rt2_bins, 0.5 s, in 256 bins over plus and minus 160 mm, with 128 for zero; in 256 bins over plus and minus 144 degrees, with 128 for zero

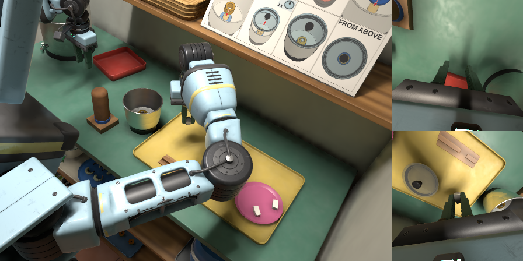R 572 -180 861, 1 -1 -100, -72 70 -2, 14. L 539 257 847, 0 0 -100, 0 100 0, 40. Base. Camera 9 -576 1505, 59 38 -71, 63 -77 12

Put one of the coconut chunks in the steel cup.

0 123 223 141 128 128 132 227 128 128 128 128 128 128 163 128 128 128
